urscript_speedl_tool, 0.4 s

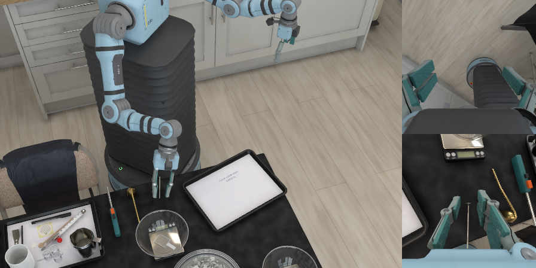R -143 1440 963, -16 83 -54, -97 -23 -6, 33. L 329 1278 1526, 0 100 0, -46 0 -89, 120. Camera 1490, 0 76 65, 100 0 0

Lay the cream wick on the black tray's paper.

speedl(in_tool([-0.010, 0.002, 0.022, 0.00, -0.01, 0.02]), a=5) # right
rq_move(208) # right
speedl(in_tool([0.000, 0.000, 0.000, 0.00, 0.00, 0.00]), a=5) # left
rq_move(0) # left
